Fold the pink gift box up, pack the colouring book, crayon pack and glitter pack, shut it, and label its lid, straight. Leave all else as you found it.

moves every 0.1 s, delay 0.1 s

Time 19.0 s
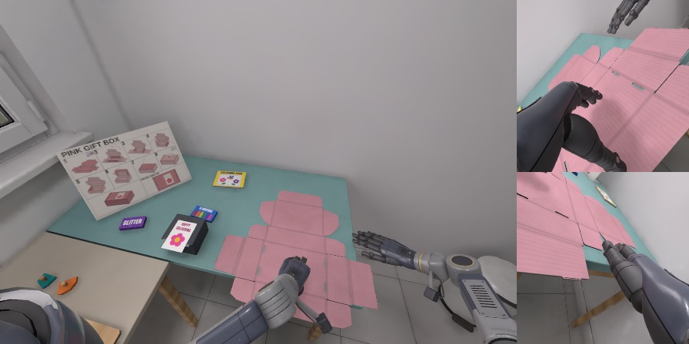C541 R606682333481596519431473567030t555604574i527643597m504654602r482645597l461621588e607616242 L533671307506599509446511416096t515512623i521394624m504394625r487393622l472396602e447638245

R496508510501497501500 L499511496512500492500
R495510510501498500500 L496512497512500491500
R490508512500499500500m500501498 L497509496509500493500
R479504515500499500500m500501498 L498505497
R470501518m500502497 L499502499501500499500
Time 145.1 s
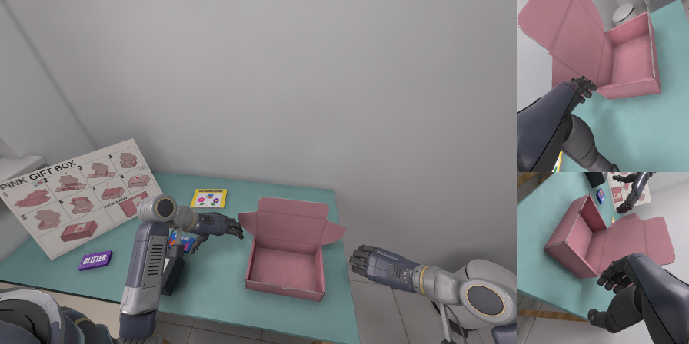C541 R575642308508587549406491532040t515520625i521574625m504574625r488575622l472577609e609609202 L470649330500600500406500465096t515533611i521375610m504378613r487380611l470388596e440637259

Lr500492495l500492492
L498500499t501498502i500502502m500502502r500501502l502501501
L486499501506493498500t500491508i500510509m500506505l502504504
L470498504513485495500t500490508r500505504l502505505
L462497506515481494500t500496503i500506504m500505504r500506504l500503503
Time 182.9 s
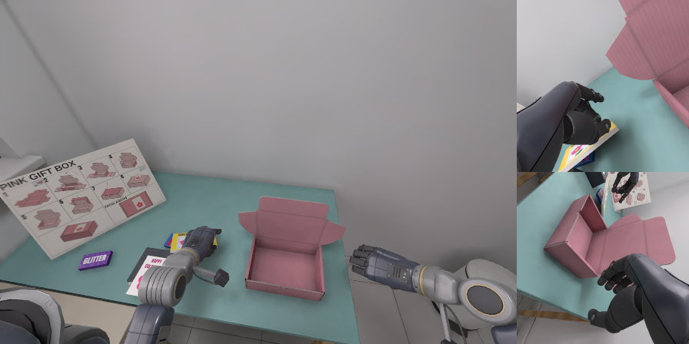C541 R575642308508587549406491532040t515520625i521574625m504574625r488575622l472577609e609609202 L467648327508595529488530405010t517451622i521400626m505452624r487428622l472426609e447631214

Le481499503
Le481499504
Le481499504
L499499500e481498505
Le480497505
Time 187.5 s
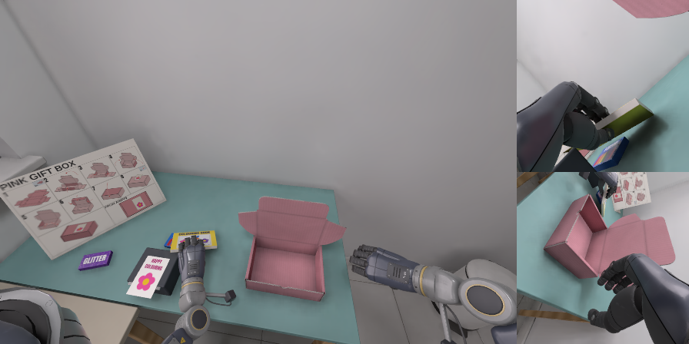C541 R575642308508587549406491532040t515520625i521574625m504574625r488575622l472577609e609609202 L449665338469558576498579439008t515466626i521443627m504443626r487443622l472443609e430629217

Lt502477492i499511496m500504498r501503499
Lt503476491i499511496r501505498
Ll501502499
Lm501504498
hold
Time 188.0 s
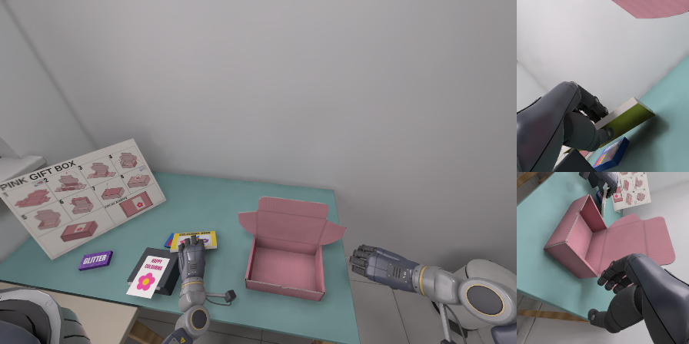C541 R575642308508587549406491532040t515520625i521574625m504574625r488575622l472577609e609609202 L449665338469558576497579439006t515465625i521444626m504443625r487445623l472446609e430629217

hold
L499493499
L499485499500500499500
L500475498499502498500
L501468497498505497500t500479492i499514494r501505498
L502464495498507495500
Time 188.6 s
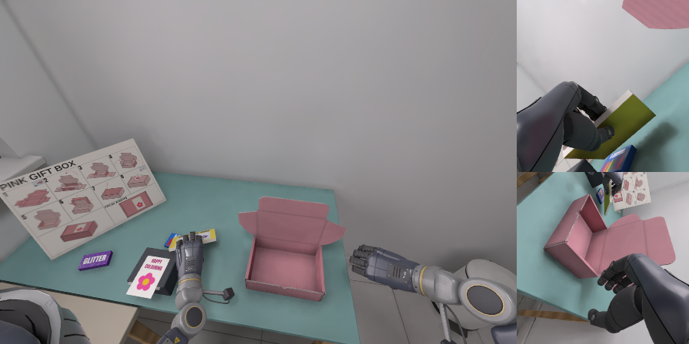C541 R575642308508587549406491532040t515520625i521574625m504574625r488575622l472577609e609609202 L449657337472560575497578437006t517463624i521442626m504444625r487447622l473448609e430627214

L506464494497509495500e500489482
L517471491497510495500
L529479487497509495500
L539487484497509495500
L545492483497509494500
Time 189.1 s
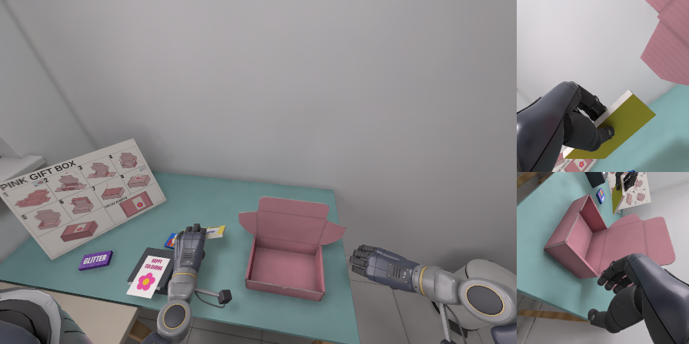C541 R575643308509587549406491532040t515520625i521574625m504574625r488575622l472577609e609609202 L460643332490566575494574434006t517464624i522442626m504444625r487447622l473448609e429622206

L547494483497509494500
L547495484497509495500
L548495485497508496500
L549496487497506496500t498480493
L550498490498504498500
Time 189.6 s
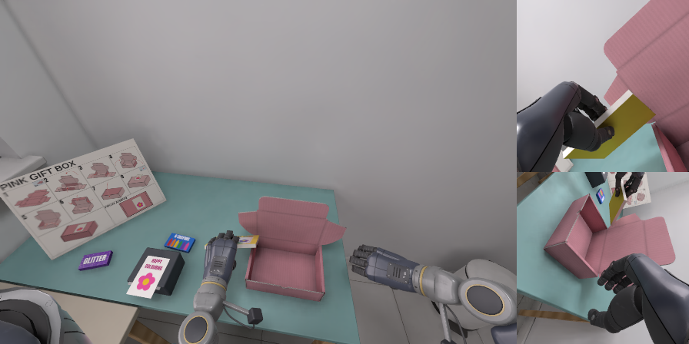C541 R575642308509587549406491532040t515520625i521574625m504574625r488575622l472577609e609609202 L487640324508570571490571430006t517464624i522442626m504444625r487447622l473448609e428623209

L551499492498502499500
L551499493
L551500494499501500500
L551500495499501500500
L548499495498500500500
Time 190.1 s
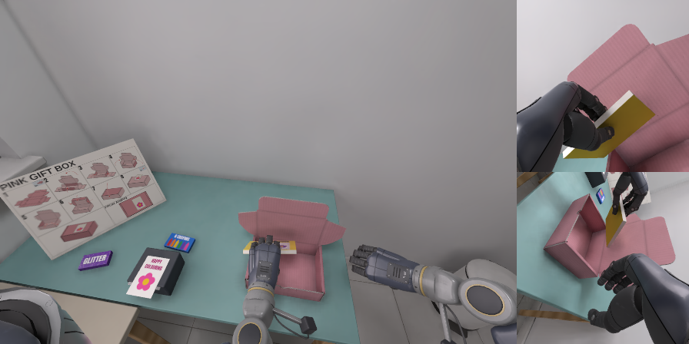C541 R575643308508587549406491532040t515520625i521574625m504574625r488575622l472577609e609609202 L515640320511572568489569429006t517464625i522442626m504444625r487447622l473448609e436634226

L529499497499500500500
L509499499t498480492m500503499r501505497
hold
hold
L498499499
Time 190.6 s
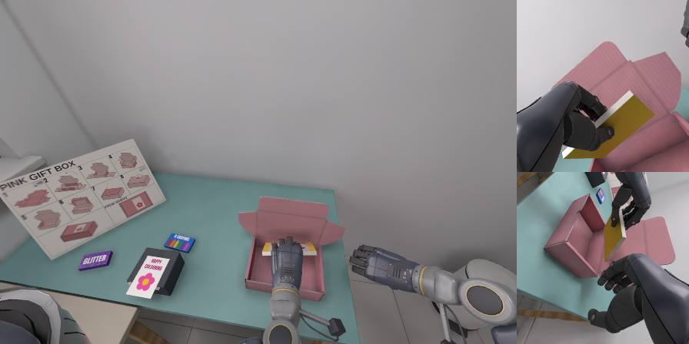C541 R575643308508587549406491532040t515520625i521574625m504574625r488575622l472577609e609609202 L525640319511573568489568428006t517464625i522442626m504444625r488447622l473448609e443638240

hold
hold
L498499500
hold
hold
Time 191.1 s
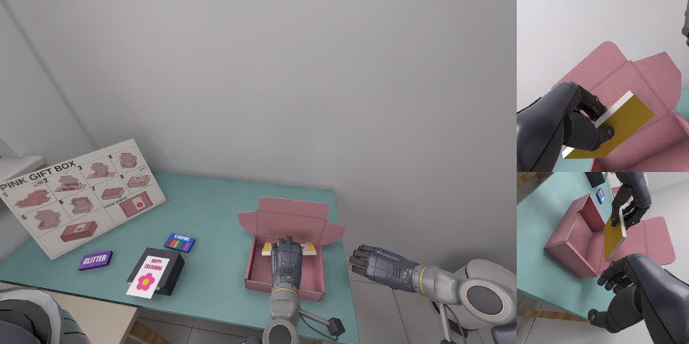C541 R575643308508587549406491532040t515520625i521574625m504574625r488575622l472577609e609609202 L525640319511573567489568428006t517464625i522442626m504444625r488447622l473448609e443638240

hold
L499505500498506506500
L499512501497512512500
L498518502498509510500
L499522502
L500524502
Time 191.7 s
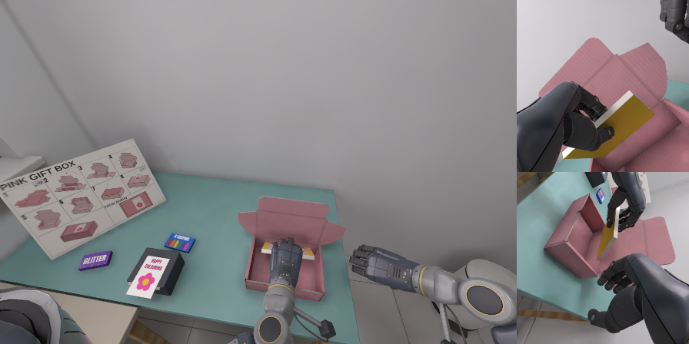C541 R575643308508587549406491532040t515520625i521574625m504574625r488575622l472577609e609609202 L525645320509576564473564428006t517464625i522442626m504444625r488447622l473448609e442637236

L500523502
L499520502t497480492i499514495m500502499r500504498
L499517502
L499515502
L500512502
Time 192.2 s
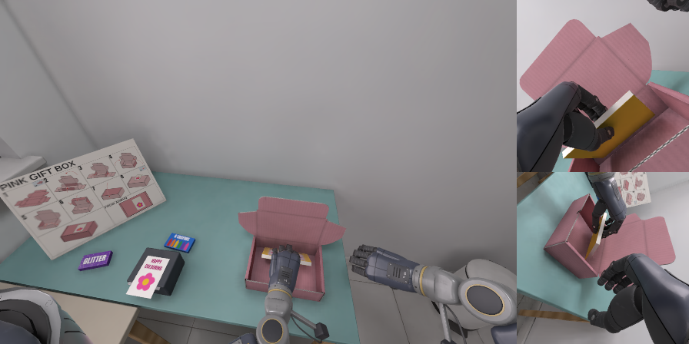C541 R575643308508587549406491532040t515520625i521574625m504574625r488575622l472577609e609609202 L525657322509576564472563428006t516464625i522442626m504444625r487447622l473448609e442637235

L499506501
hold
hold
L499499499
Lt497485495i499511496m500502499r501504498
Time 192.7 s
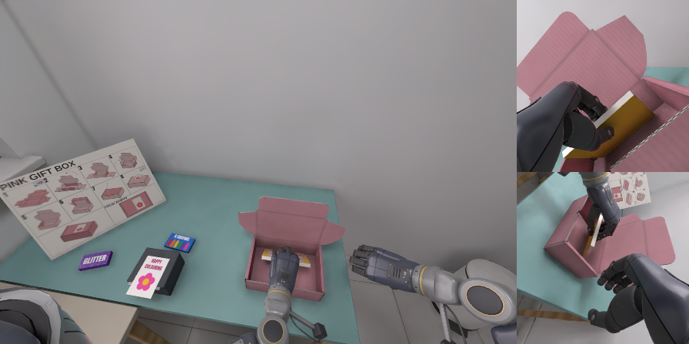C541 R575643308508587549406491532040t515520625i521574625m504574625r488575622l472577609e609609202 L525661322509576564472563428006t516464625i522442626m504444625r487447622l473448609e442637236

Lt499495499i499504499m500501500r500501499
Lt500501500i500499500m500499500r500499500l500499500
Lt500502500i500498500m500498500r500498500l500497500
Lt500503500i500497500m500496500r500496500l500496500
Lt500503500i500496500m500495500r500495500l500495500
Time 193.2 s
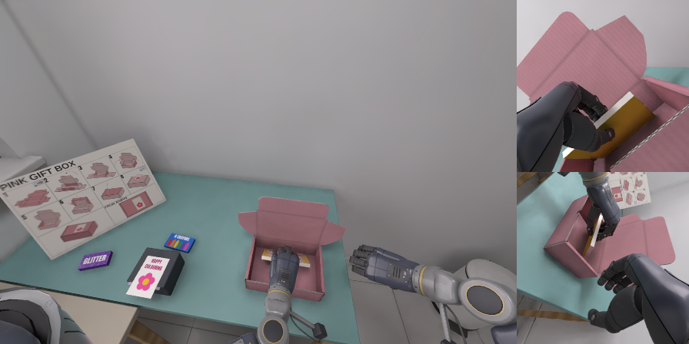C541 R575643308508587549406491532040t515520625i521574625m504574625r488575622l472577609e609609202 L525661322509576564472564428010t516467625i522441626m504442625r487445622l473446609e442637236

Lt499511499i500489499m500488500r500485500l499484500
L499500499t499520498i500482499m500485500r500482500l499479501
Lt499530497i500477499m500480500r501478500l499476501
Lt499535496i499475500m500477501r501476501l497474498
Lt499530495m500480500l500481497
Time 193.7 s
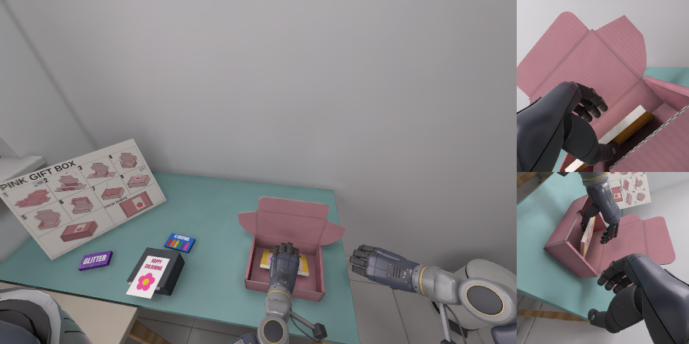C541 R575643308508587549406491532040t515520625i521574625m504574625r488575622l472577609e609609202 L525661322509576564472564428060t516494624i522418626m504421626r487421622l472419610e442637236

Lt501519496r500487499
Lt502507498l502497498
Lt502501501
Lt500494502
Lt499492503
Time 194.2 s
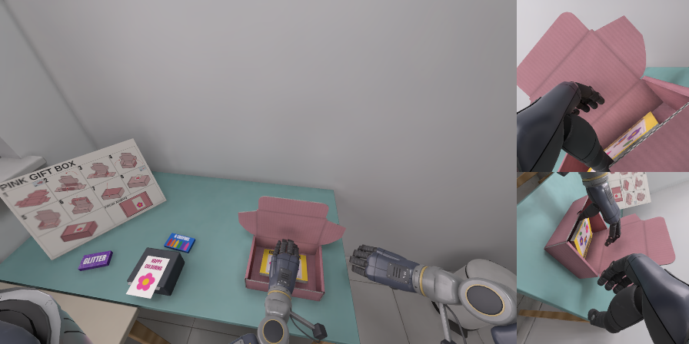C541 R575643308508587549406491532040t515520625i521574625m504574625r488575622l472577609e609609202 L525661322509576564472564428096t517518620i521405626m504405625r488404621l473407608e442637236

Lt498489502
Lt498491502
Lt499492502
Lt500495502
hold
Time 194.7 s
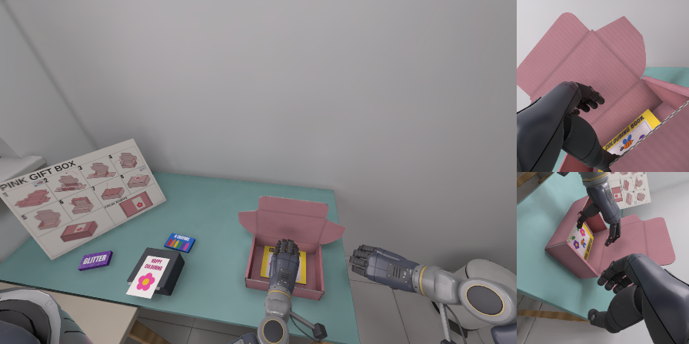C541 R575643308508587549406491532040t515520625i521574625m504574625r488575622l472577609e609609202 L525661322509576564472564428085t515504624i521405626m504405625r488404621l473407608e442637236

hold
Lt500499500
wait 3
L499500500499500500500
L499501501497500499500
L498503502496499498500
L498504503495499497500
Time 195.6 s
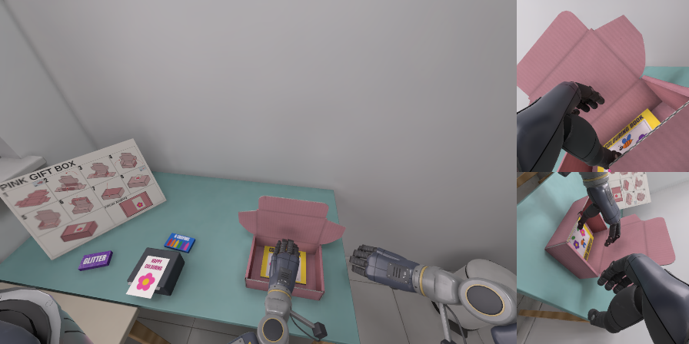C541 R575643308508587549406491532040t515520625i521574625m504574625r488575622l472577609e609609202 L525661323509578562472562427082t515502624i521405626m504405625r488404621l473407608e442637236

L498504503494499497500
L499504502494499497500
L499504502495499498500
L498505502495498499500
L498505502494498499500
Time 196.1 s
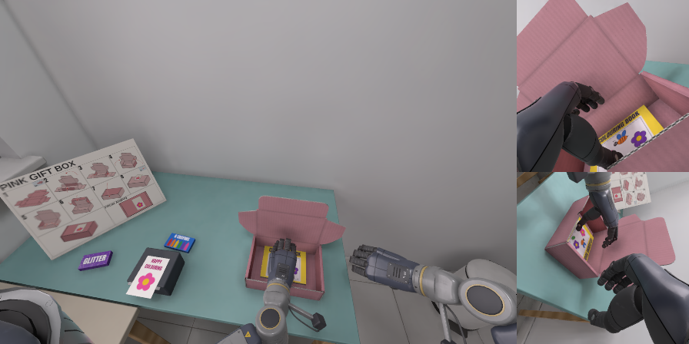C541 R575643308508587549406491532040t515520625i521574625m504574625r488575622l472577609e609609202 L525664324512583554477555420082t515502624i521405626m504405625r488404621l473407608e443638237

L498505502494498499500
L498504501495498499500
L498505500495498500500
L499505500495497501500
L499505501495497501500
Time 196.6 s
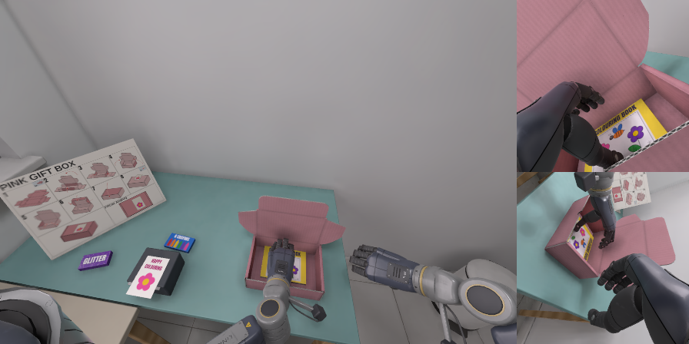C541 R575643308508587549406491532040t515520625i521574625m504574625r488575622l472577609e609609202 L524667325511588546481547414082t515502624i521405626m504405625r488404621l473407608e445638239

L499505501495497501500
L498506500495497501500
L498507500495498501500
L498507500
hold
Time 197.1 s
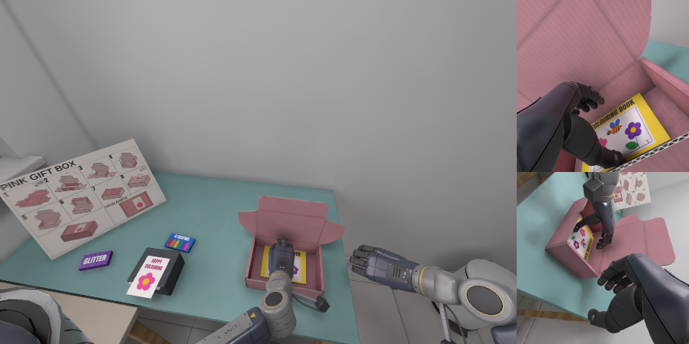C541 R575643308508587549406491532040t515520625i521574625m504574625r488575622l472577609e609609203 L524669325507593537485538409080t514500625i521405626m504405625r488404621l473407608e447638244

Lt501503500
L498505499501499500500
Lt501504500
hold
L498504500t501505499
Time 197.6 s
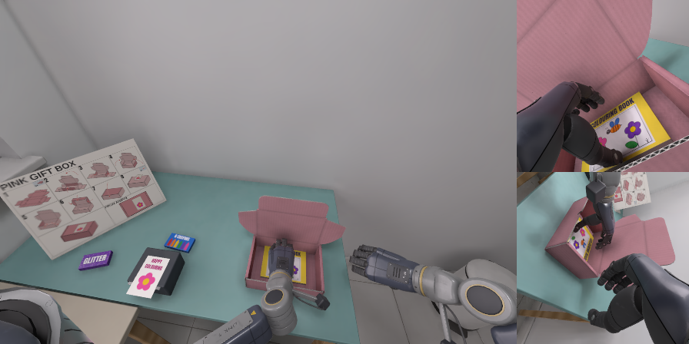C541 R575643308508587549406491532040t515520625i521574625m504574625r488575622l472577609e609609203 L524669325507593536485537408080t514499625i521405626m504405625r488404621l473407608e447639245

L497494499
L496482498500501501500t501506499
L493469500496505501500t500501500
L487463501492509502500t500498501
L481462500490513503500
